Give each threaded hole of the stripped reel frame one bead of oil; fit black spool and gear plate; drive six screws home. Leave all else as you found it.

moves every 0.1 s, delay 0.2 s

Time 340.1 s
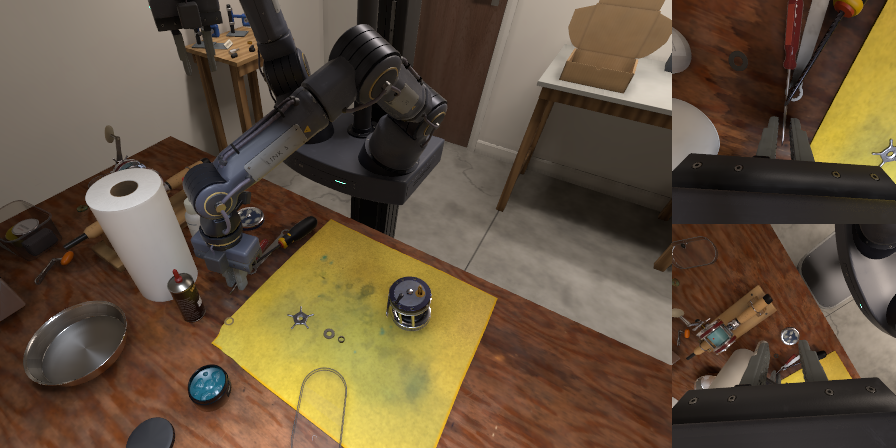C544 R434574432500600500590500543035e442525510 L451651362500600499594500467014e511559400

hold
hold
hold
L498499501
L497499502
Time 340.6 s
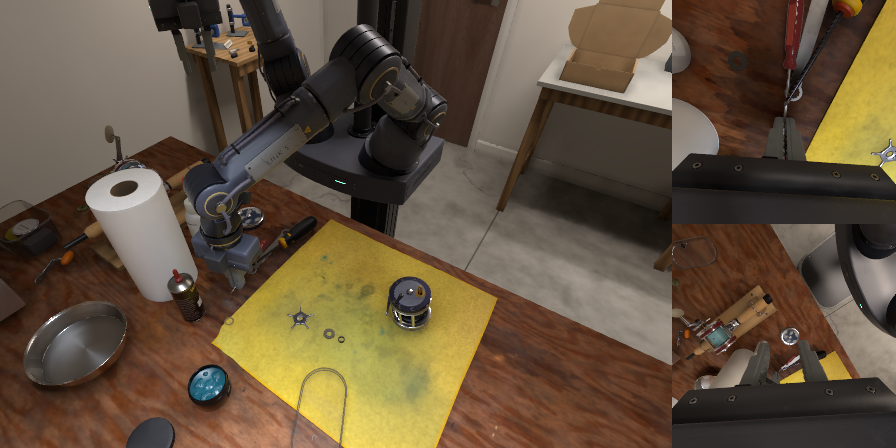C544 R434574432500600500590500543035e442525510 L451651362500600500594500467002e511559400

L496498503
L497496502
L498484502
L500469502
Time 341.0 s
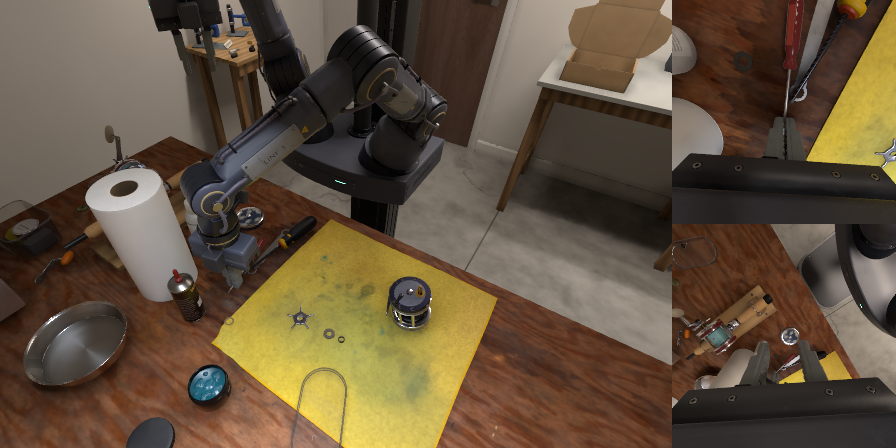C544 R434574432500600500590500543035e442525510 L450651362500600499594500467002e511559400

L500455501
L500448502501499501500
L501450507504496503500
L501456512508492507500
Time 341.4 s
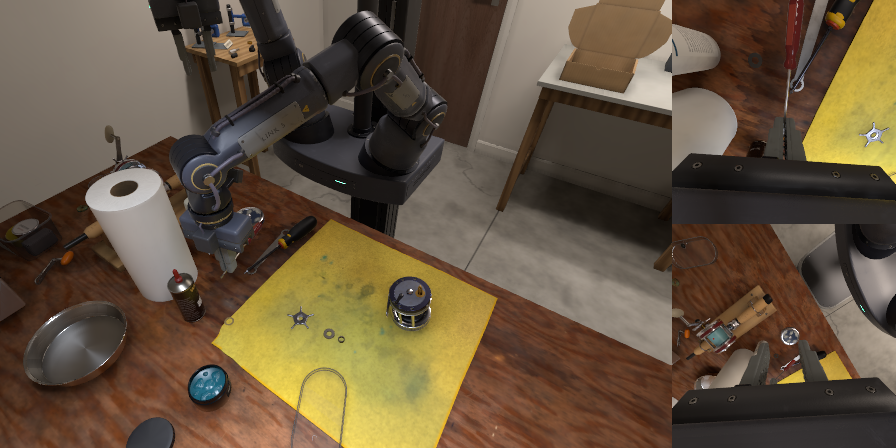C544 R434574432500600500590500543035e442525510 L449637362499600499594500467002e512555403

L501467516512488511500
L501477518514485513500
L500485520515484514500
L499488521516483514500
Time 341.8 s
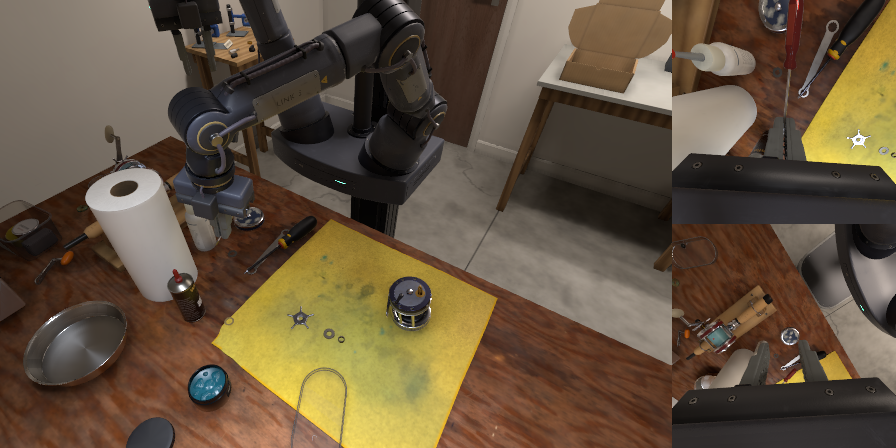C544 R434574432500600500590500543035e442525510 L449620368487598511597515481002e520549405

L500491521517483514500
L500492521518483514500
L501492521519484513500
L501492521521485513500
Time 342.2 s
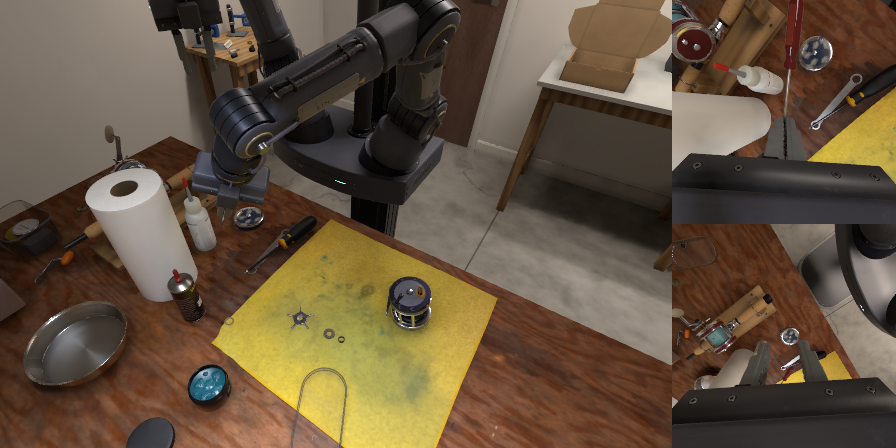C544 R434574432500600500590500543035e442525510 L449616376462588528592536512002e532544404

L500491521523487512500e525505492
L501491521524488511500
L502491521524489510500
L502491521525490509500
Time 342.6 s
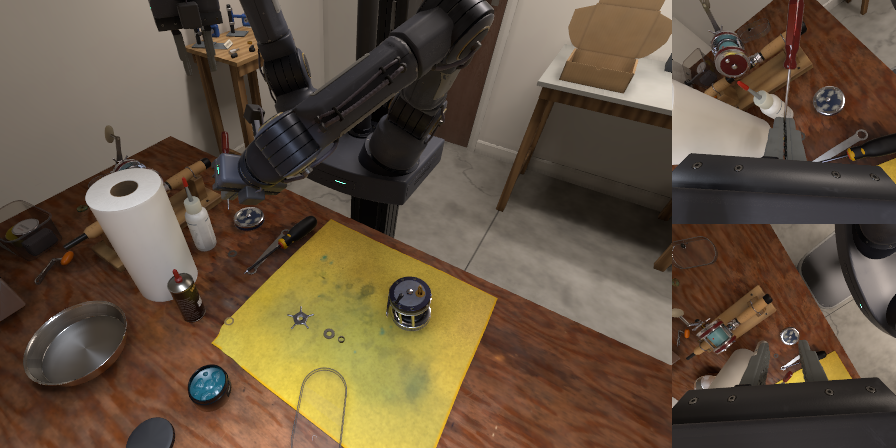C544 R434574432500600500590500543035e442526510 L449612385440568542579543544002e543544403

L502491521526491509500
R502500498 L502490521527492509500
R512502483e507500481 L502490520527494509500
R523504467 L503490519527495508500
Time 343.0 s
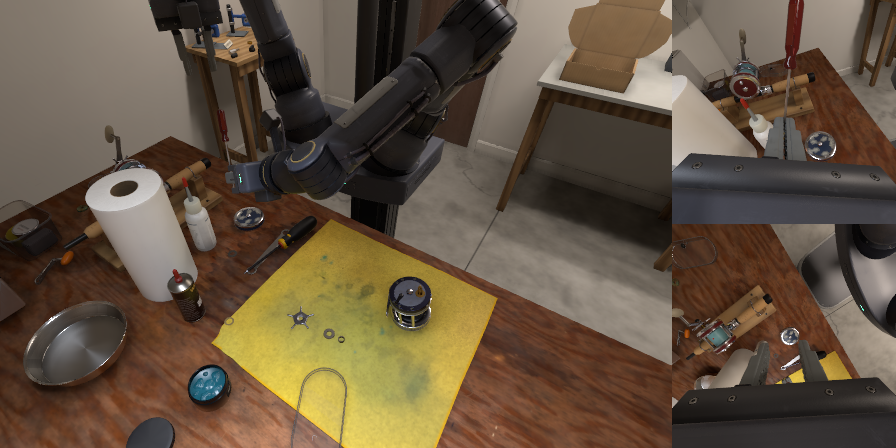C544 R434574432500600500590500543035e442526510 L449609394425540553565531570002e552547400

R528505458 L504490519527497508500
R526505461 L504490518525498507500
R516503477 L502494511516499505500
L501497505506500502500
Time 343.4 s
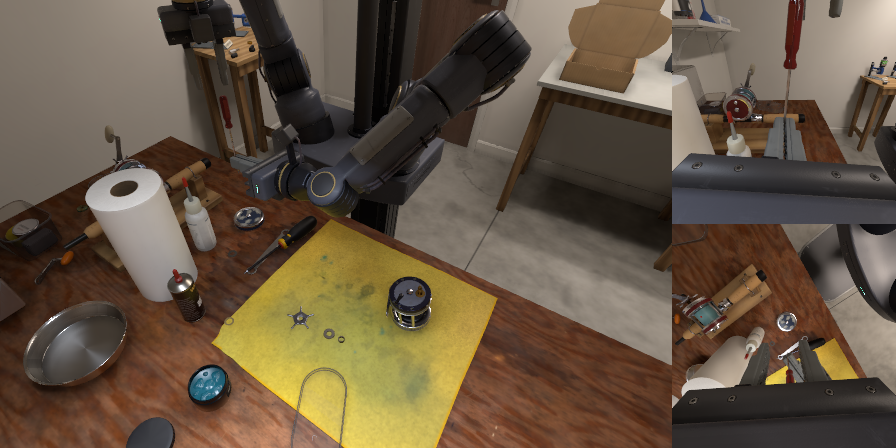C544 R444576417500600500590500543035e446527497 L451604402418508557557507582002e557553394

hold
hold
hold
hold
